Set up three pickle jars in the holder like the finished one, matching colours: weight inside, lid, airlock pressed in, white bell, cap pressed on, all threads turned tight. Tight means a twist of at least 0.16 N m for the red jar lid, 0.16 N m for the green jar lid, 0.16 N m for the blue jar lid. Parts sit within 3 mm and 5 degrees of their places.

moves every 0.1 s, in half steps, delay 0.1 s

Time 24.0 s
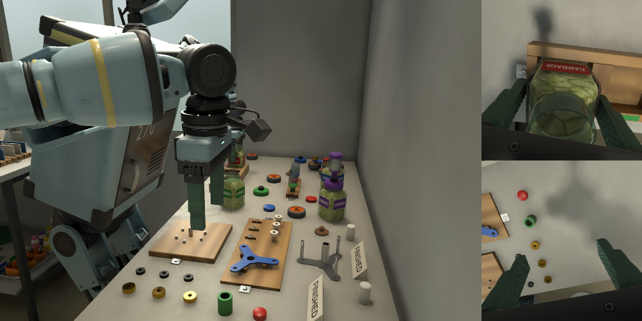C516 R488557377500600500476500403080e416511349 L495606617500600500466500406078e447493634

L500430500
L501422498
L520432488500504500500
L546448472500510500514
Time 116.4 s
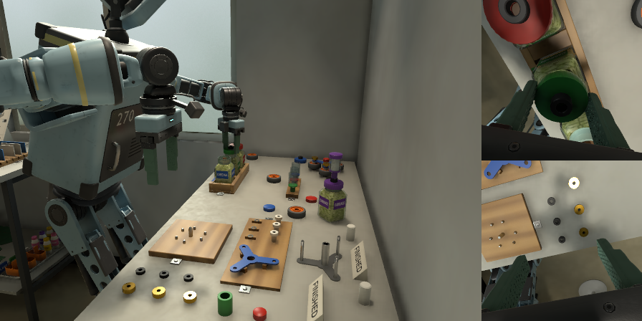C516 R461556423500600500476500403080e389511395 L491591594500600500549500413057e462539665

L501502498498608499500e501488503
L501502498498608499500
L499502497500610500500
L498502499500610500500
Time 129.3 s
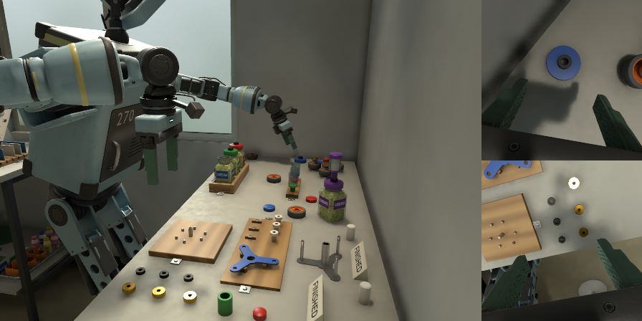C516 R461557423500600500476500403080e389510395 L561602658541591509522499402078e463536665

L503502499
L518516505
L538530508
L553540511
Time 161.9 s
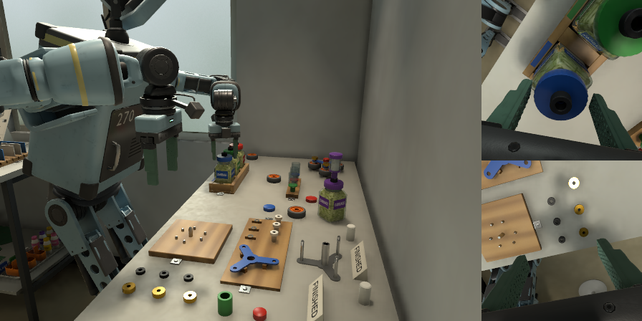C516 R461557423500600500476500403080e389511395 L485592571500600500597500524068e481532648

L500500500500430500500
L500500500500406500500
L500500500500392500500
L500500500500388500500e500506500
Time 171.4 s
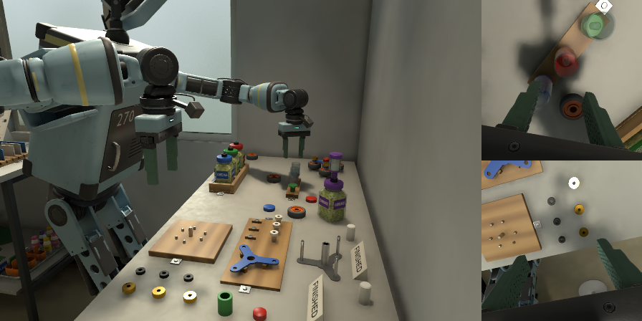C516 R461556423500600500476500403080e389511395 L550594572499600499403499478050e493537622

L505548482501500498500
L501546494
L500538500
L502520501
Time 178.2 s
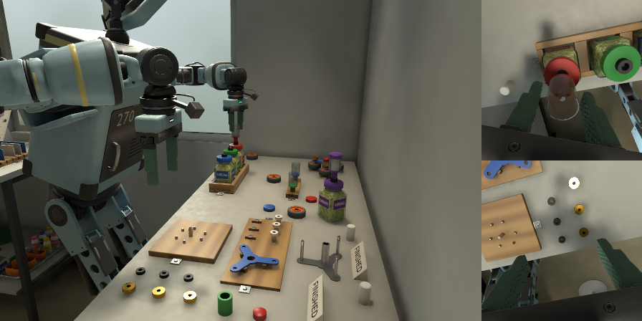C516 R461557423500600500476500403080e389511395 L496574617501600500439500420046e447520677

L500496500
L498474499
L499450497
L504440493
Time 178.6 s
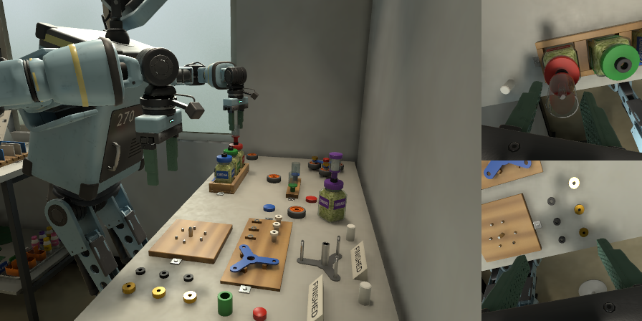C516 R461557423500600500476500403080e389511395 L496570617500600500439500420046e447519677

L513446484500498500500
L531470462500494500500
L547498439501492503504
L560526423501490503500
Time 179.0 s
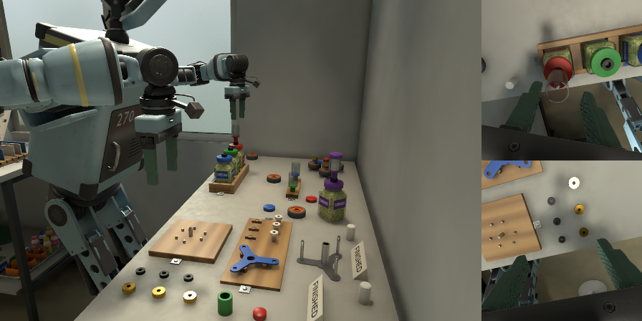C516 R461557423500600500476500403080e389511395 L500561611501600500442500419046e459522671

L566544415500490500500e586530432
L569550409500490500500e581530425
L568550411500488500500e575530419
L571552410500488500500
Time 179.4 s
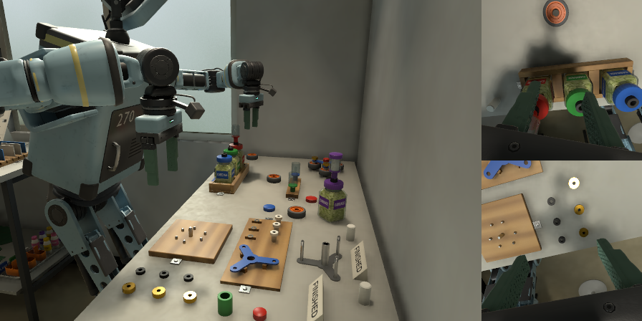C516 R461557423500600500476500403080e389511395 L514570592499600500448500414050e477529654

L571552410501490498500
L568550411499490497500
L567552413499488497500
L565550416498488499500
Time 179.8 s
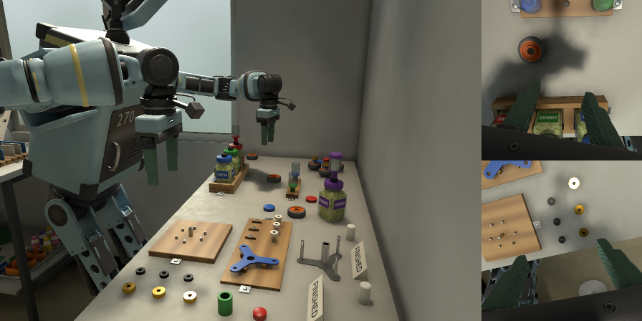C516 R461557423500600500476500403080e389511395 L529581573499600500456500410050e489535634

L559546424498490499500
L548536441499494497500
L533524461501496498500
L518512482
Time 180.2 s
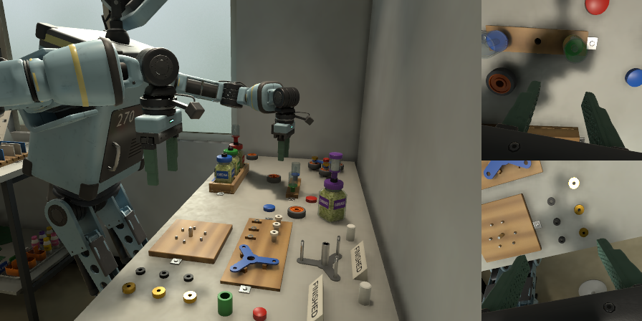C516 R461557423500600500476500403080e389511395 L541590558499600500461500408050e494538617

L505506494
hold
hold
L517520493
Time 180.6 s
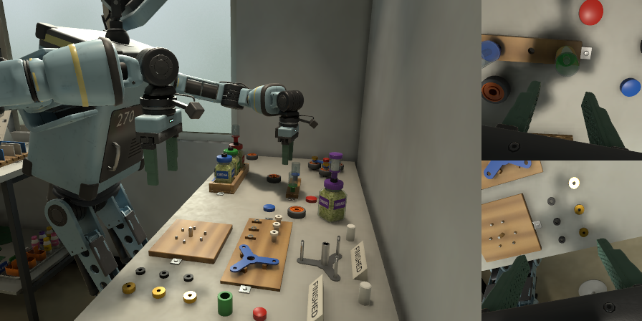C516 R461557423500600500476500403080e389511395 L542591556499600500462500408050e494538616

L532540485498498499500
L528550485
L518550491e498512477
L508546497
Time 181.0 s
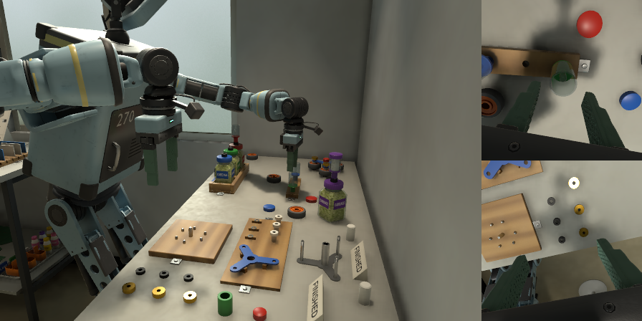C516 R461557423500600500476500403080e389511395 L547599554499600500463500407050e494541609

L502538501
L500524500
hold
hold
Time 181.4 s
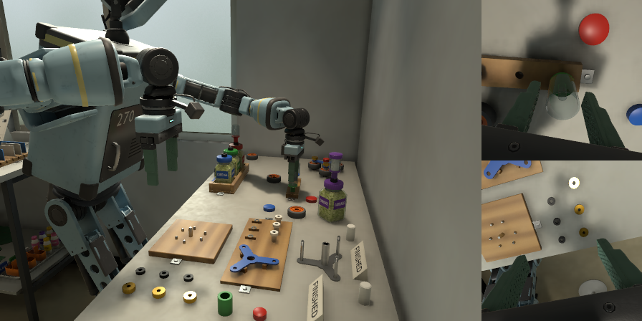C516 R461557423500600500476500403080e389511395 L548606554500600500463500407050e493543608

L500500500500500500473
hold
hold
hold
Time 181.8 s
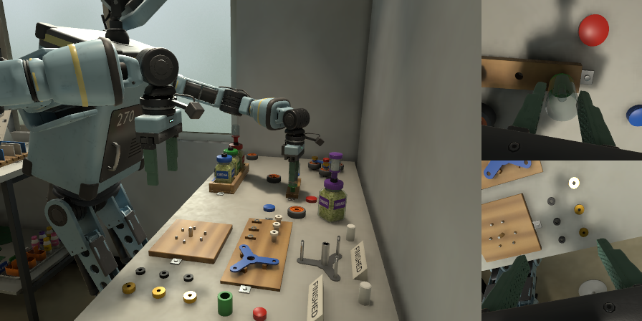C516 R461557423500600500476500403080e389511395 L548606554500600500463500407033e494543608

hold
hold
L497472501
L494442504
L482414513
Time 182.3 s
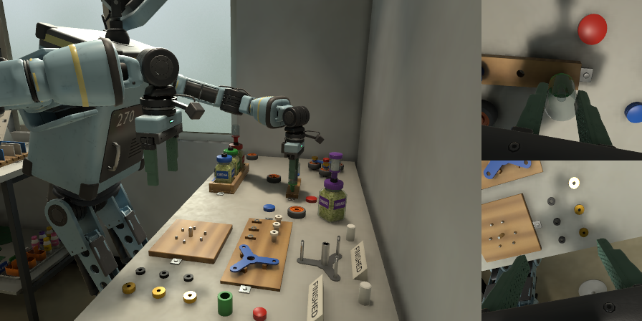C516 R461557423500600500476500403080e389511395 L547602554500600500463500407033e494543608

L464404527
L443408541500498500500e493464575
L425422554502496501500
L412440563
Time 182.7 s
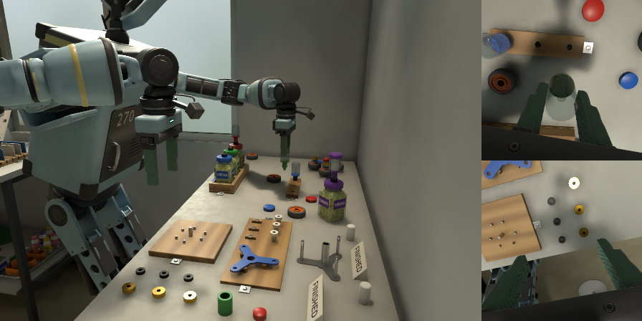C516 R461557423500600500476500403080e389511395 L536581562501600500464500407033e492534625

L405454568501496503500
L401462571499496502500
L401462571499496502500
L401464571501496503500e447478585
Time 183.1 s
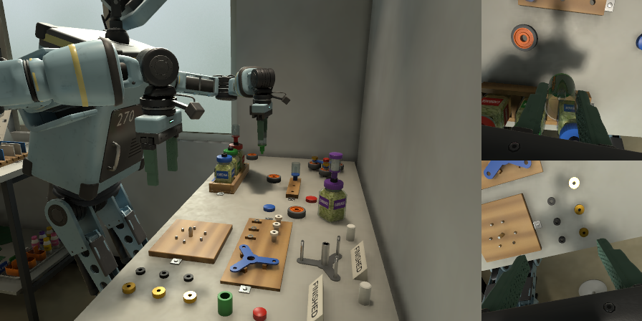C516 R461557423500600500476500403080e389511395 L515571577501600499467500406033e483532646

L401470571501496503500e440474582
L406482564501494503500e437478575
L416494558
L442512540
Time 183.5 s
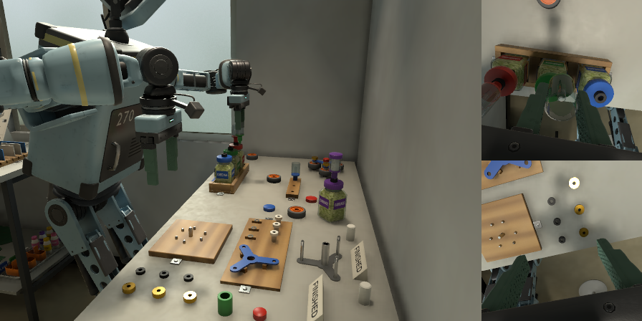C516 R461557423500600500476500403080e389511395 L495566591501600500470500405033e470527662

L466524523
L487520509500498500500
L496506503500498500500
L500500500
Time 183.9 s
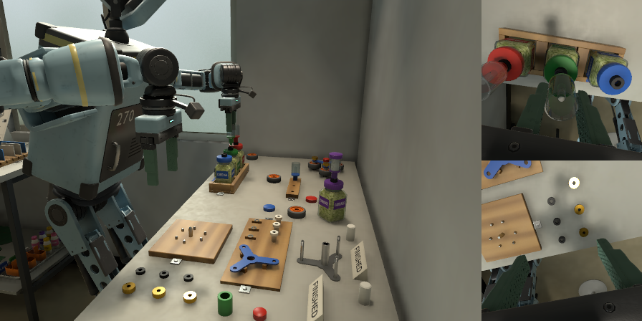C516 R461557423500600500476500403080e389511395 L491570594500600500471500404033e465527666

hold
hold
L499504502
L498508504
L497512501
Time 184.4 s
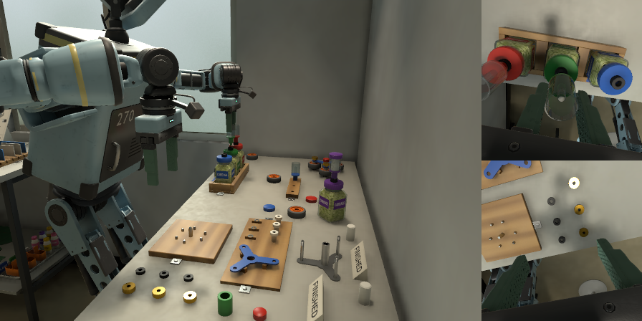C516 R461557423500600500476500403080e389511395 L491571594500600500471500404033e465527666

L498512499
L500510500
L500510500
L500510500
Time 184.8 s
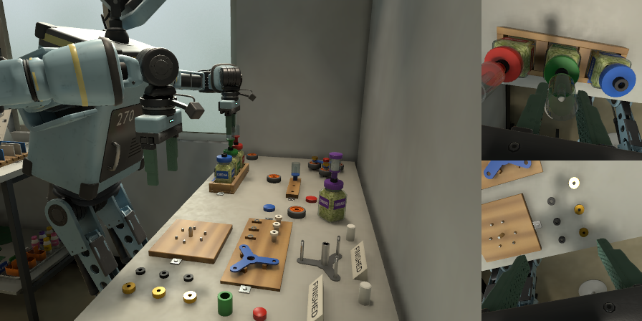C516 R461557423500600500476500403080e389511395 L490573594500600500471500404033e464528666

L500512500
L500512500
L500510500
L500516500
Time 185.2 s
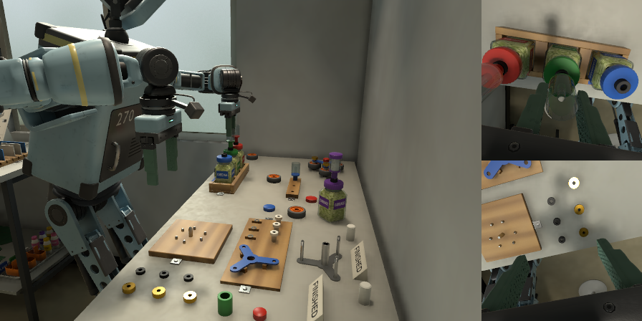C516 R461557423500600500476500403080e389511395 L490574594500600500471500404033e464528666

L502520501
L502524501
L502528501
L500532500
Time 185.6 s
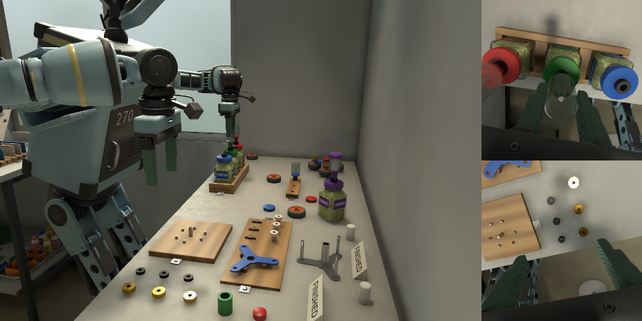C516 R460557423500600500476500403080e389511395 L490574594500600500471500404033e464528666

L502536501
R504500502 L504502502
hold
L502502501
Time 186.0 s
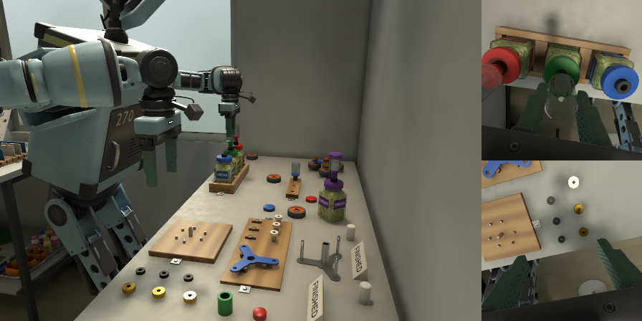C516 R461558423500600500476500403080e389511395 L491574594500600500471500404033e464529666

hold
hold
hold
L500498500
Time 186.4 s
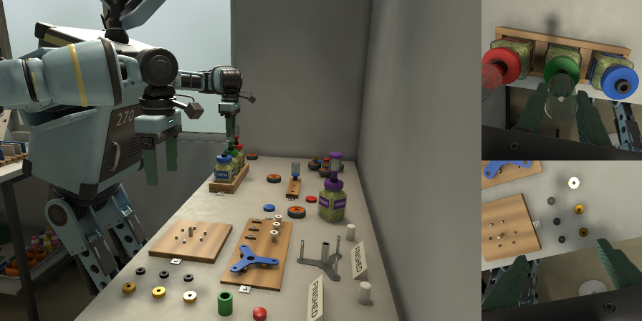C516 R461557423500600500476500403080e389511395 L491574594500600500471500404033e464529666

L500494500
hold
hold
hold
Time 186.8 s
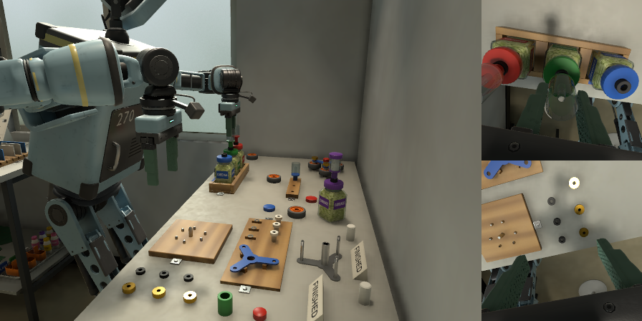C516 R461557423500600500476500403080e389511395 L491574594500600500471500404033e464528666

L500498500
L500500500500500500513
L500502500
hold
hold
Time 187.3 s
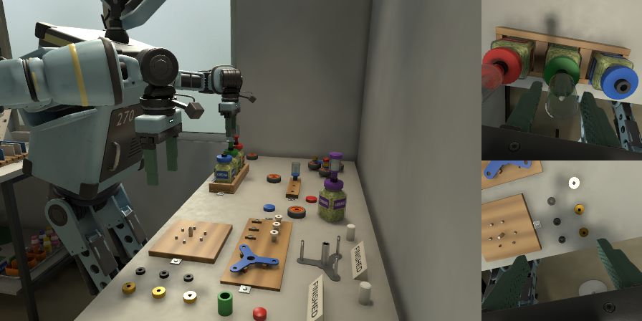C516 R461557423500600500476500403080e389511395 L491574594500600500471500404046e464528666

L500496500
L500474500
L500452500
L505442498
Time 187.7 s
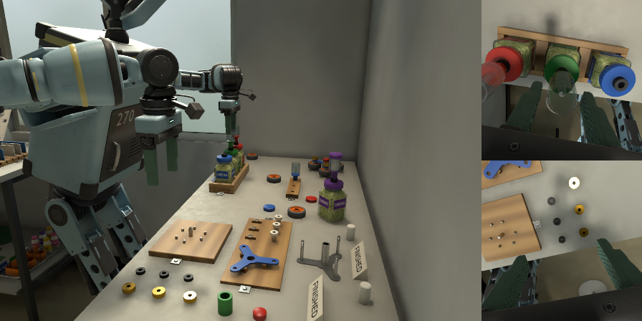C516 R461557423500600500476500403080e389511395 L491569594500600500471500404046e465527666

L515448497500500500505
L541474494
L568502490
L590530487
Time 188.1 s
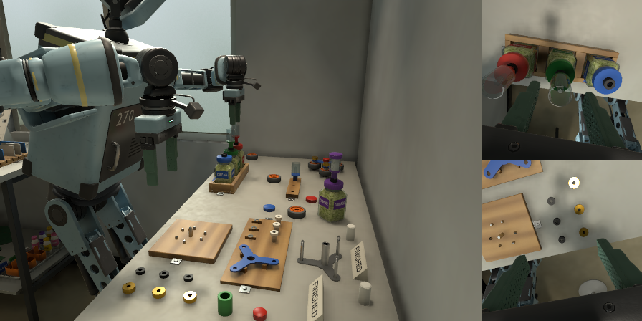C516 R461557423500600500476500403080e389511395 L499563593500600500471500404051e470527662

L599550486
L604560486e535522457
L604562486e535520453
L605562484e536522447
